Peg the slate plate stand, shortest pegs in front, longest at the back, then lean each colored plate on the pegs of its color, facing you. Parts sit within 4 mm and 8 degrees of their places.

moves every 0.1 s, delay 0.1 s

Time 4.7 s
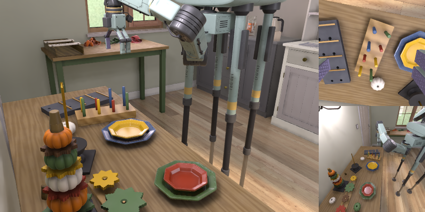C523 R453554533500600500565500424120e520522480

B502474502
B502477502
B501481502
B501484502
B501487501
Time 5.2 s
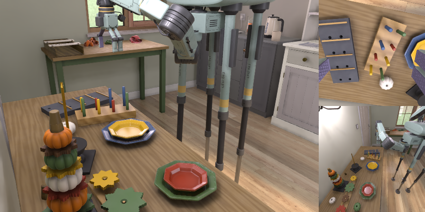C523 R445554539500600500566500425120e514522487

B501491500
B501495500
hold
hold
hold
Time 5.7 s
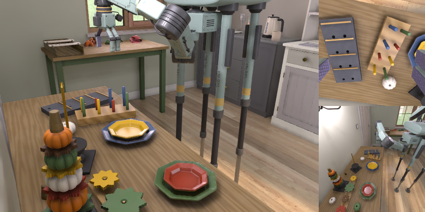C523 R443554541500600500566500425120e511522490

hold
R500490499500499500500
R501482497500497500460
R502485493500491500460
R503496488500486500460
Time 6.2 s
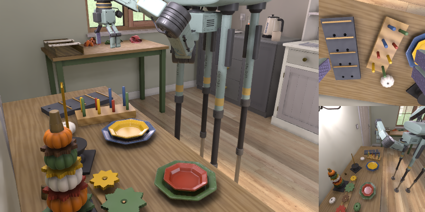C523 R443549541500600500569500427118e511520490

R503507485500483500460
R504515484500482500460
R504519484500482500460
R504519484500483500460
R504519484500482500460
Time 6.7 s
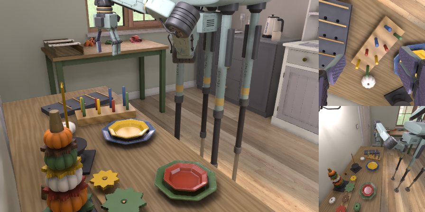C523 R445556532500600500589500455072e521520489

R504519484500482500460
R504521484500482500464e516501499
R503524484500483500500
R503530486500485500500
R503533489500488500500
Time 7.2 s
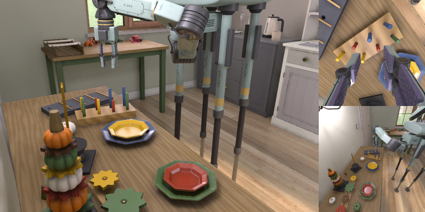C523 R447568524500600500599500485027e528523487

R502530493499492500500
R501521497
R500511500500499500500
hold
hold
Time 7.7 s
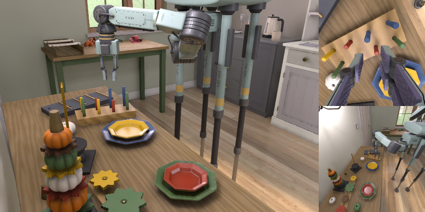C523 R448578522500600500600500492027e530526486

hold
R498509506e494509496
R496518511e487520492
R495526513e486521492
R496529511500500500473
R498526507
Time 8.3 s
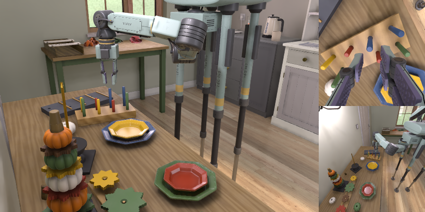C523 R446587526500600500600500492027e525533483

R499521502
R500512500
R500504500
hold
hold
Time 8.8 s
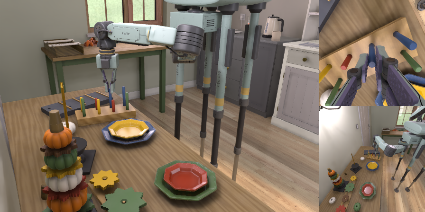C523 R446594527500600500600500492011e524536482

hold
hold
R500490500
R499477500
R498465500
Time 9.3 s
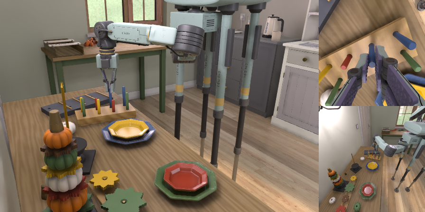C523 R446591527500600500600500492010e524534483

R494459499
R482460498
R469465496
R457479494499500501500
R449492493
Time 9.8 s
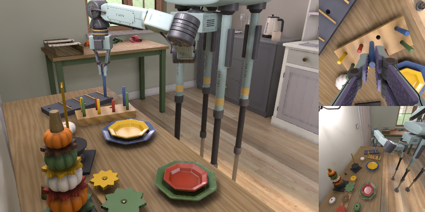C523 R436571526500600500600500492010e513526487

R447501493
R445504493
R445505493
R445505493499500502500
R446506492498500502500
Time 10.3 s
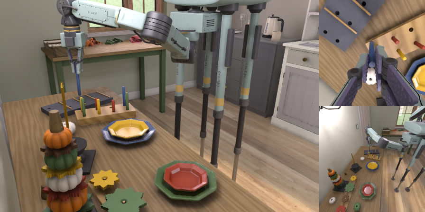C523 R411571523500600500600500492010e494527493

R449509492
R454516494
R461523495
R474526496
R489522498
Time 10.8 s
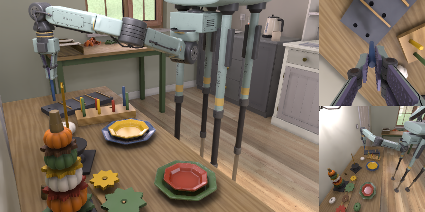C523 R385578519499600499600500492010e473533504

R497513499
hold
hold
hold
R496500507
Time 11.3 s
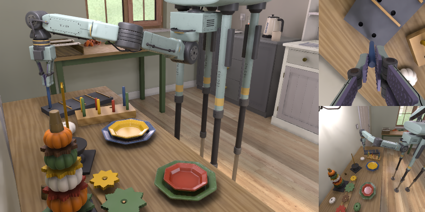C523 R382584519498600498600501492010e471536504

R492500515
R488500522
R486500524
R488500520
R491500514
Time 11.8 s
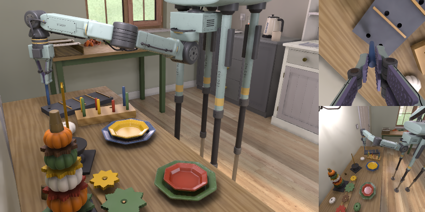C523 R377584528499600498600501492010e466536509

R496500507500500501500
R499500503
hold
hold
R500507500
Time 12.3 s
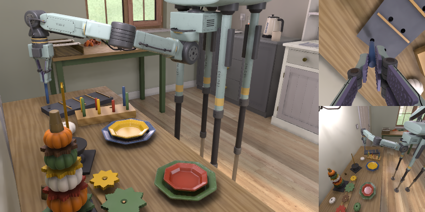C523 R376584531498600498600502492010e464536511

R500514500
R500515500
R500512500
R501511500
R500511499
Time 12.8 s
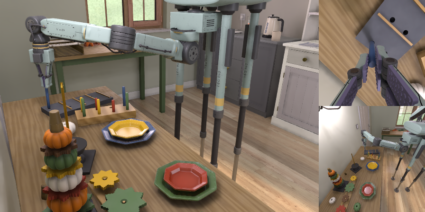C523 R376590531498600498600502492010e464539510

R500511499
R500514499
R500513499
hold
hold
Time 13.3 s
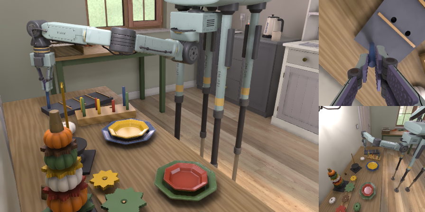C523 R376593531497600498600502492010e464540509

R500505500
hold
R500508500
R500511500
R500513499
R500512500
R500512500
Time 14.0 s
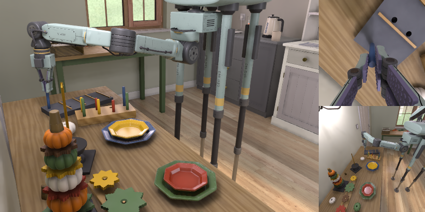C523 R376594531497600498600503492010e464541509

hold
hold
R500508499500500499512
R500504499500500499517
R500502500
hold
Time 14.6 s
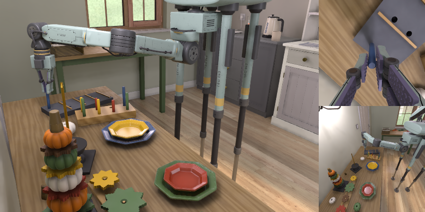C523 R376596531498600497600502492016e464541509

hold
R499498500
R500489500
R501476500
R506463500
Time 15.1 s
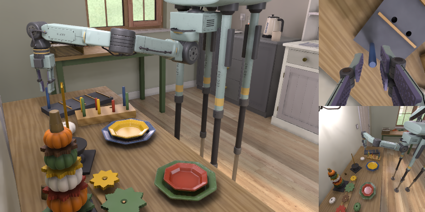C523 R376592531498600498600502492027e464539510

R513457500
R530464501501500499500
R544477501
R552490501
R556497501
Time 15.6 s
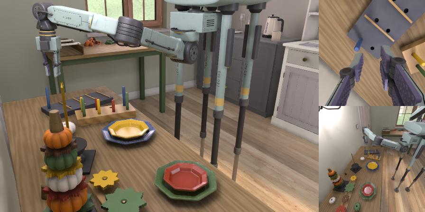C523 R390575531498600498600502492027e478529501

R555501501
R556502501501500498500
R556502502
R557502502e547495484
R558501502
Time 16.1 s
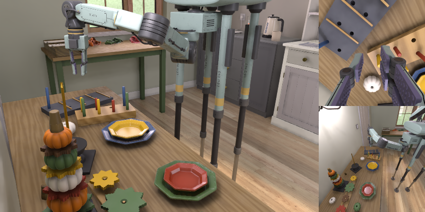C523 R420575532498600498600502492027e502527490

R557502501
R555504501
R554507501502500498500
R551513502
R545519502
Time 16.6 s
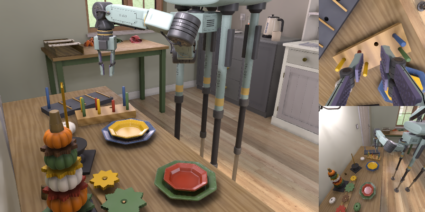C523 R446576532499600499600501492027e523528485

R530522501
R514520500
R505513500
hold
hold
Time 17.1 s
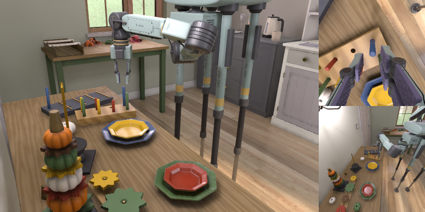C523 R460585533500600500600500492027e535534483

hold
R500512500
R500523500500500500473
R500524501
R500520501
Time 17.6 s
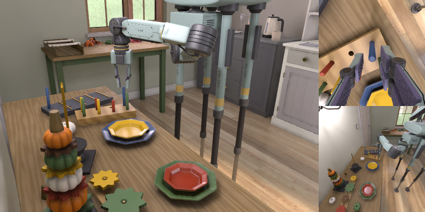C523 R460593533500600500600500492022e534537482

R500512500
hold
hold
hold
hold
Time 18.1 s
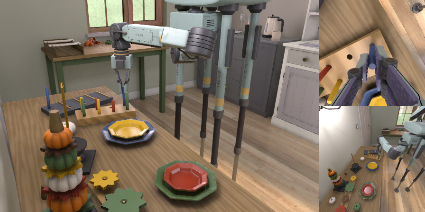C523 R460595533500600500600500492010e534538482

R501491500
R500480500
R495469499
R488465498
R472470496
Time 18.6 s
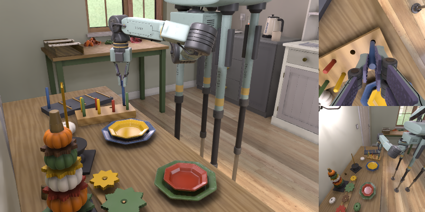C523 R457584532500600500600500492009e533533483

R459479495
R451488494499499500500
R450495493
R449498492499500502500
R449500492
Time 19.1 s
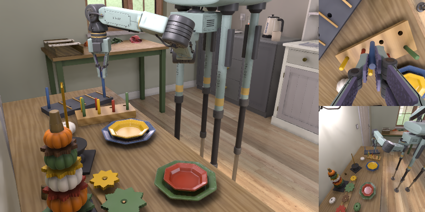C523 R433578529500600500600500493009e511529486

R448500492
R448499493
R448499493
R449500493498500502500
R450502492
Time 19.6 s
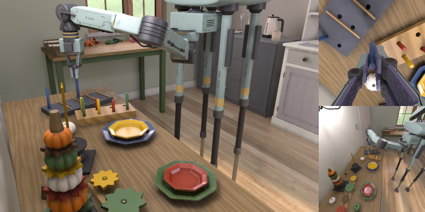C523 R408577526500600500600500493009e493530492

R451505492
R456512493
R463519495
R476521496
R488520498
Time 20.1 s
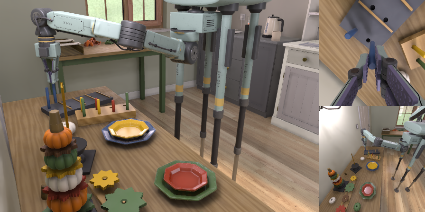C523 R385582523499600498600501493009e474534502

R497512499
hold
hold
hold
R500507499
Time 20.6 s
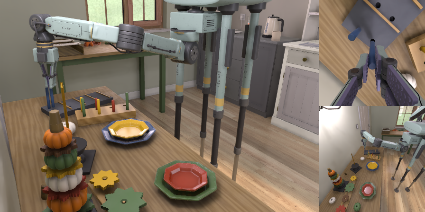C523 R384586522498600498600502493009e472537503

R500513499
R500515499
R499512499
R499511500
R500512500
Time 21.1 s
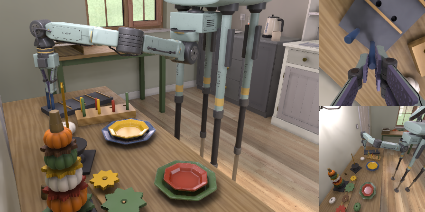C523 R384592522498600498600501493009e472540502

R500515500
R500516499
R500515499
R500513500
R500512500
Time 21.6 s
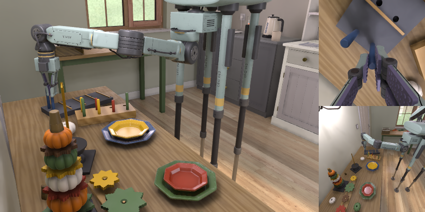C523 R384596522498600498600502493009e472541501

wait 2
R500508499500500499513
R500504499500500499518
R500503499
hold
R500503500
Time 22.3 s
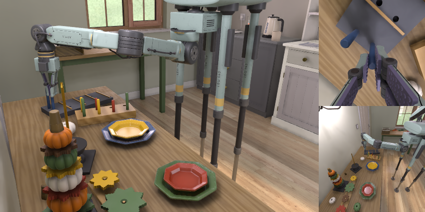C523 R384596522498600498600502493009e472541501

R500503500500500500500
hold
hold
hold
R500498500
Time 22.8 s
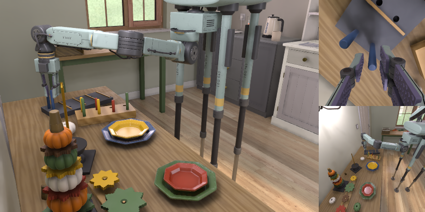C523 R384597522498600498600502493028e472542501

R500490500
R500479500
R503466498
R510459495
R524467489
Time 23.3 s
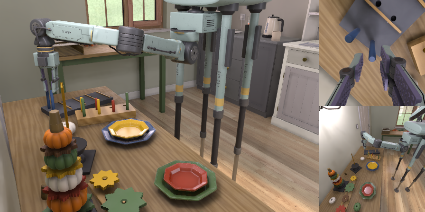C523 R384586521498600498600502493027e474535502

R537480483501500499500
R544493478
R546498478501500499500
R548501478501500499500
R546503478
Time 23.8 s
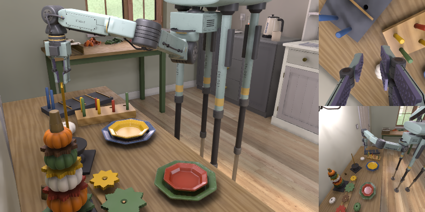C523 R405578512498600499600502493027e496532490

R540513481501500498500
R533522485
R520525491
R508520496
R502512499
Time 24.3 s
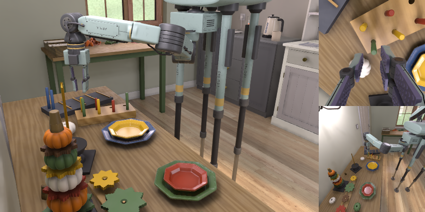C523 R421586504500600499600500493027e509535485

R500504500
hold
hold
R499511499
R499522499500500500473
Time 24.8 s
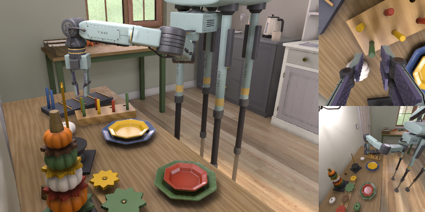C523 R422589504500600500600500493027e509537484

R500526500e501509497
R500521500e501506498
R500511500
hold
hold
